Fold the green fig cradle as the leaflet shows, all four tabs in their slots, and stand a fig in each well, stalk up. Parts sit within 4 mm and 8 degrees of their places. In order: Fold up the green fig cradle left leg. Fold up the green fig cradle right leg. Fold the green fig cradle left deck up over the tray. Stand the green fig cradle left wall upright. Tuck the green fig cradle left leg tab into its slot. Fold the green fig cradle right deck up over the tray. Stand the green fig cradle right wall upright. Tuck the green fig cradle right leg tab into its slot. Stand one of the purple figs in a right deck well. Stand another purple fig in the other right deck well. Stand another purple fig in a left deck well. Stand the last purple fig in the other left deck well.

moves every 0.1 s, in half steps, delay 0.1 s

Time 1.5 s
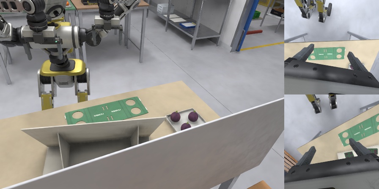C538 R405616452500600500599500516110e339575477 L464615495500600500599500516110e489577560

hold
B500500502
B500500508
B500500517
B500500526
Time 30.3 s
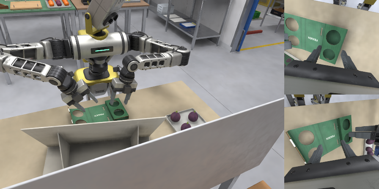C538 R450664435546586522578449536060e355612441 L481671450475596489587527541049e556624493

R449494477491498518500 L496502499488500525500
R438506471490500522512 L491504494487500529500
R449532477491500520500 L489506494486500533500
R471556487492500514500 L491512498486500533500
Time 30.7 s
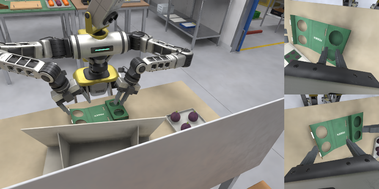C538 R437666429533593515584464540092e351611444 L480672449454586479578551536024e564632503

R496564499496500509500 L496522499487500529500
R513556506497500507500 L498526498488500525500
R513534506 L500520500492500514500
hold
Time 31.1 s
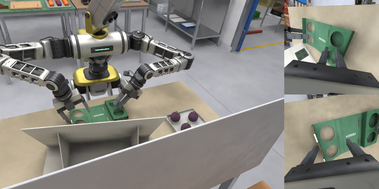C538 R438677430528595513586469541092e353613441 L479674449439574471567567531022e567638510

hold
hold
hold
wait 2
R501500496
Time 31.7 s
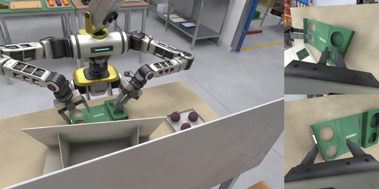C538 R438677430528595513586469541092e354613441 L479674449439573471567568530022e567639512

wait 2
R500502500
hold
R504500501501502496500
R511496506506504489500e493498507
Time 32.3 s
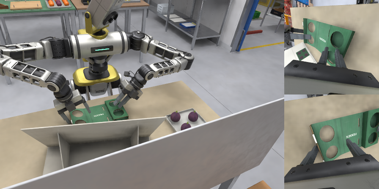C538 R438677430528595513586469541092e354613441 L479674449439573471567568530022e567639512

R516486509508502486500e493498507
R518472507504500489500
R524466510502500498500
R537474515498500509500
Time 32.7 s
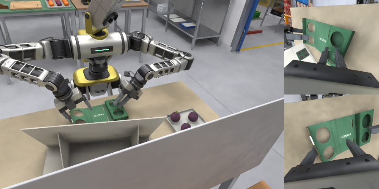C538 R441674431536592516584461538092e353613442 L479674449439574471567568530022e567640512

R546494518493500516500
R548516520491500520500
R544532518490500524500
R535544514490500524500
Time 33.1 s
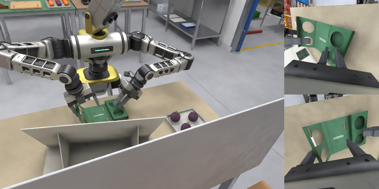C538 R450671435526596511587472540092e365606436 L479674449439574471567568530022e567640512

R524544510490500522500e584478480
R518544507490500522500
R513530504491500518500
R513514504
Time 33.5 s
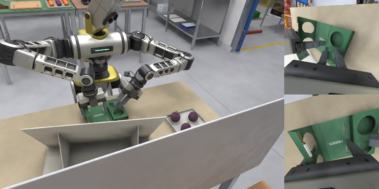C538 R455680438507600503591493541092e384601432 L479674449439573471567568530022e567640512

R513502504
R515496503
R515490505503500493500
R515484505506500487500
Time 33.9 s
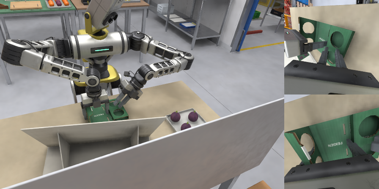C538 R456682438502600501591498541094e389600431 L479674449439574471567567531023e568640512

R515480505510500478500
R517478505515500469500
R518478507515500463500
R518482507517500460500
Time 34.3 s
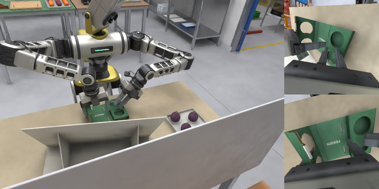C538 R458678439514599507590484540094e381603432 L480674449439574471567567531023e568639512

R518484507517500462500
R515488505516500465500 L496518499
R511490504516500465500
R507490503516500465500
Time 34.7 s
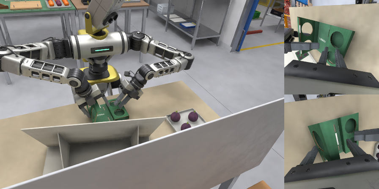C538 R459674439537591517583459537093e368610434 L480674449439574471568567531023e568639512

R505490503516500465500e451534521
R504492501516500467500e455536520 Le497500494
R504494501511500473496
hold
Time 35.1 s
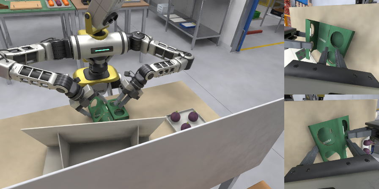C538 R459672439557578526571437532092e358618438 L480674449439574471567567531023e568639512

R504500501503500493500
R504500501
hold
hold
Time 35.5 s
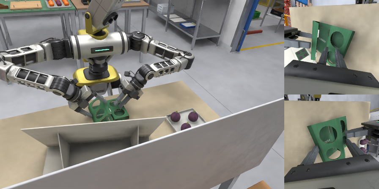C538 R459672439561575527568433531089e356620439 L480674449439574471567567531023e568639512

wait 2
R504500501501500496492
R504502501502500498500
R506506501496500511500
R504510499489500527500
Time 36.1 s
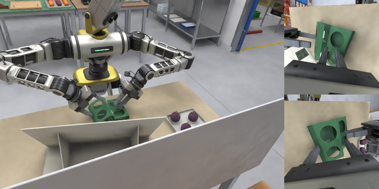C538 R459672439560575527569434531081e356620439 L480674449439574471568567531023e568639512

R502516500486500533500
R502518500485500531500
R498514498491500518500
R495508497
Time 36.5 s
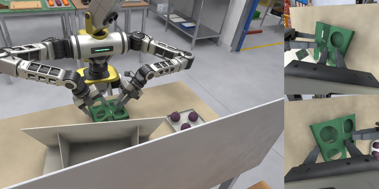C538 R460674440541590518582456537082e366612434 L480674449439574471567567531023e568639512

R495504497500500500500
hold
hold
R498502498500500500490
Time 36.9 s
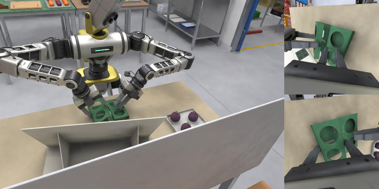C538 R459675439540590518582456537082e366612434 L480674449439574471567567531023e568639512

hold
R500502498500498500492
Re502494500
hold
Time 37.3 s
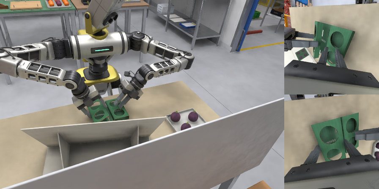C538 R458675439539590517582457537077e366612434 L480674449439574471567567531023e568639512

R504498501502500498495
hold
hold
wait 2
R504504501496500513500
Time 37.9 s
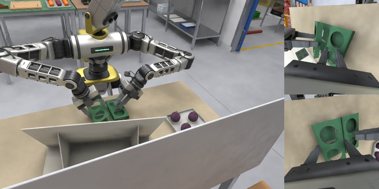C538 R458675439539590517582457537077e366611434 L480674449439574471567567531023e568639512

R506510501489500527500
R504512501486500533500
R502512500487500529500
R502508500493500518500
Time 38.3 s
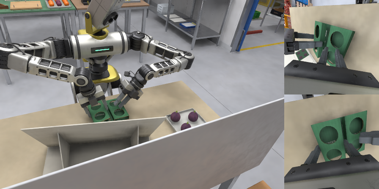C538 R459678439518598508589480540075e379604431 L480674449439574471567567531023e568639512

hold
hold
hold
hold
R504506499496500511500e531482500
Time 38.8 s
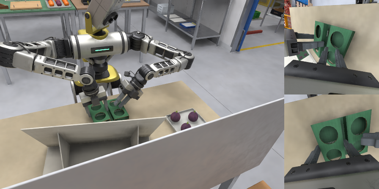C538 R459678439516599507590483540075e381603431 L480674449439574471567567531023e568639512

R504510501492500522500
R506510501490500522500
R504508501493500518500
R504506501498500509500
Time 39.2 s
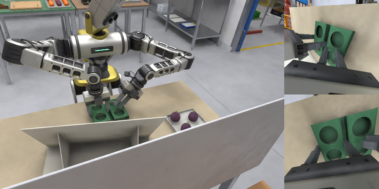C538 R459679439503600501591497541075e390599431 L480674449439574471567567531023e568639512

hold
R502502500500500500500
hold
R504502499500500500504
hold
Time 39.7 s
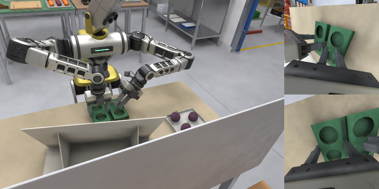C538 R459680439499600499591501541075e393599431 L480674449439574471567567531023e568639512

R502502500
hold
R500498500 L498514500
R500490500 L496502501502500500500
R500476498 L498482500
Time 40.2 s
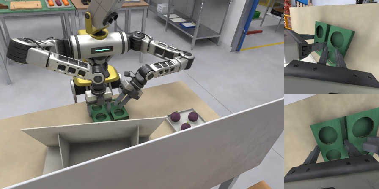C538 R460679440499600499591501541079e393598432 L480674449439574471567567531023e568639512

R493458497 L504448497502500498500
R483444495502500498500 L520424496501498492507
R457448486503500495500 L555442490503494481500
R431456476505500493500e404500522 L588472482503488471506
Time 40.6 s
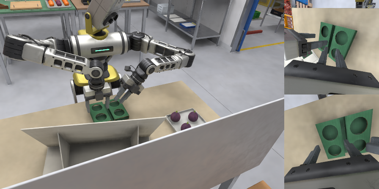C538 R458671439500600500591500541079e389596433 L481664449441576472569565532031e568634511

R420460474504500491500e394508530 L602490479502488467500
R418462474504500491500e397518535 L604496479504488465506
R418464474503500493500 L606498478504486465500
R418464472503500493500 L608498480503486463506
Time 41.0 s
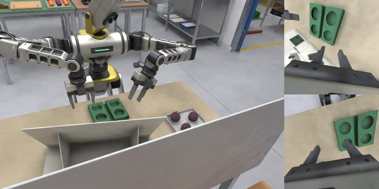C538 R439660433507600503591492541079e361599442 L505660444467589469580544541043e570625515

R418462474505500493500 L609496482503488463500
R420464474505500493500 L606494480504488465506
R433468476503500493500 L606494480504488465500e498476502
R446474482503500495500 L604496481504488465505
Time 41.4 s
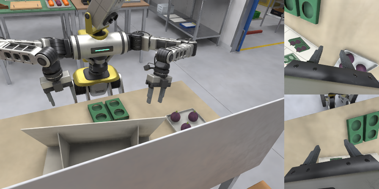C538 R421652427514599506590485541079e346608450 L529659440495595470584521549055e570621516

R461482487 L594504483502488467500
R476490490502500500500 L577514486501490473500
R489494496 L545522492501494484500
R496498499 L518524497
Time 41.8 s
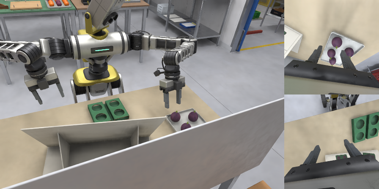C538 R414648425516598507590482541079e343610453 L547659437516595472583503556060e570619516

L506516499500500498500
L502506500
hold
hold
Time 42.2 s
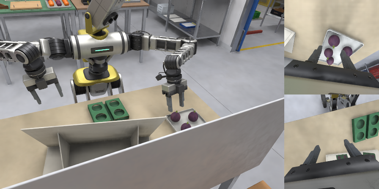C538 R413648424516598508590483541079e343610453 L549663436519594472582500557060e570621516

hold
hold
hold
R500500502
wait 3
L506506501500500500496
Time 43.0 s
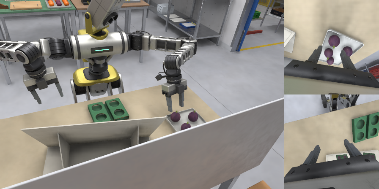C538 R413648425516598508590483541079e343610453 L549663436519594472582500557060e570621516

L510516500500500500493
L510532500
L506544501
L502544500
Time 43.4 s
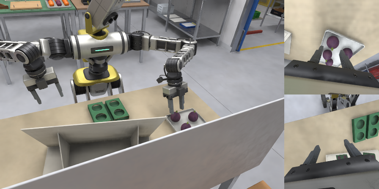C538 R413648425516598508590483541079e343610453 L551668436519594472582500557053e570622517

L500536500
L500524500
L500516500
L500508500
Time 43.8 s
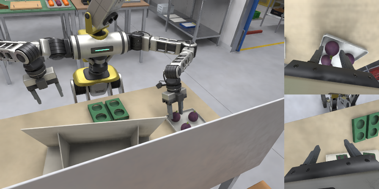C538 R413648425516598508590483540079e343610453 L551675436519594472582500557053e571626517

hold
hold
L500500500500500500488
hold
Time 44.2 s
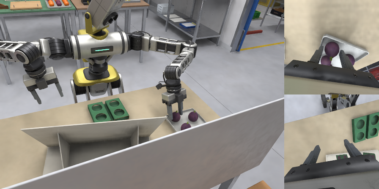C538 R413648425516598508590483540079e343610453 L551675436519594472582500557052e571626517

hold
hold
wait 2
L500482500
L500462500
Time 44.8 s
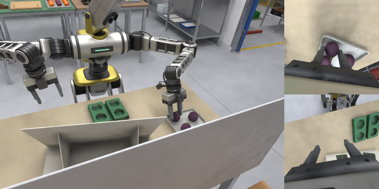C538 R413648425516598508590483541079e343610453 L551676436519594472582500557043e571626517

L498436500
L490420500500502500500
L459426497500508500500
L426448495500514500500e482468467
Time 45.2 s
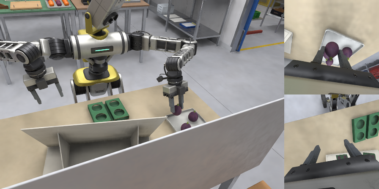C538 R414648425516598508590483541079e343610453 L550663437519594472583500556043e570621517

L405476493500518498500
L395494493500520500500
L391502494500520500500
L391504494500520500500
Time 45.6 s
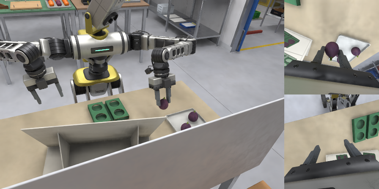C538 R413648425516598508590483540079e343610453 L530656435516594469589500545043e566616508

L391502494500520500500
L391502494500520502500
L391502494500522502500
L393504493500522500500
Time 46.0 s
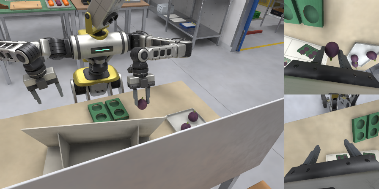C538 R413648425516598508590483541079e343610453 L506656434511594468595500531043e557615495

L393502493500520500500e440486448
L391502494500520500500
L391502496500522500500
L397508495498520502500
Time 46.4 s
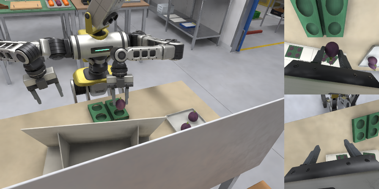C538 R413648425516598507590483541079e343610453 L482657432506594467599499515043e543612483

L418524495498516502500
L443540498500512500500
L471540499
L492530499
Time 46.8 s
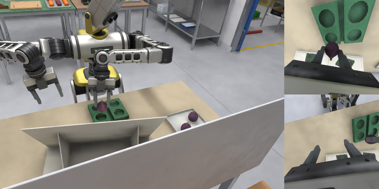C538 R413648425516598508590483541079e343610453 L463662431501594466600499502043e530614476

L500516500
hold
hold
hold
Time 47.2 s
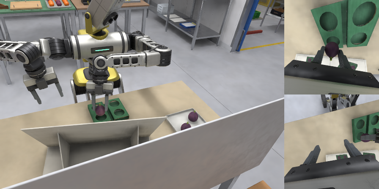C538 R413648425516598508590483541079e343610453 L462666431501594466600500502043e529616475

L502508500
L502518500
L502528500
L502532500
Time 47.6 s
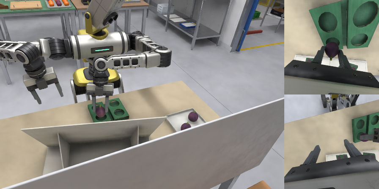C538 R413648425516598508590483540079e343610453 L463670431501594466600500502043e530618475

L502528500
L500522500
L500514500
L500508500500500500513
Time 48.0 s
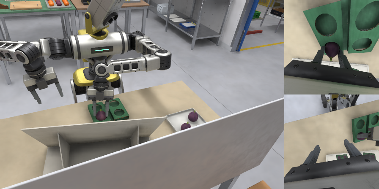C538 R413648425516598508590483540079e343610453 L463675431501594466600500502043e530621474

L500504500
hold
hold
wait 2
L500486500
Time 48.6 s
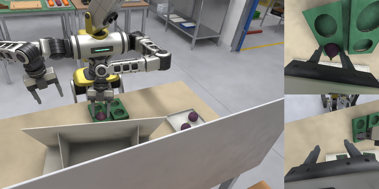C538 R413648425516598508590483541079e343610453 L463676431501594466600500502056e530621474

L500466500
L502442500
L510426500
L541438503500492500500
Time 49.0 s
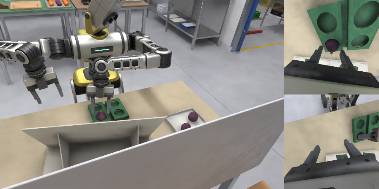C538 R413648425516598508590483540079e343610453 L463668431501594466600500502056e530617475

L574460505500484500500
L594480505500480500500
L603494505500480500500
L603498505500480500500
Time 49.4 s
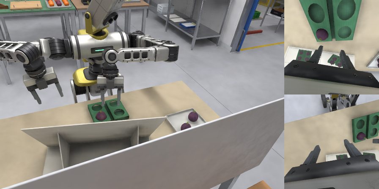C538 R413648425516598508590483541079e343610453 L477659432504594466599500512056e540613481

L603500505500480500500
L603500505500480500500
L603500505502478500500
L603500507502478500500
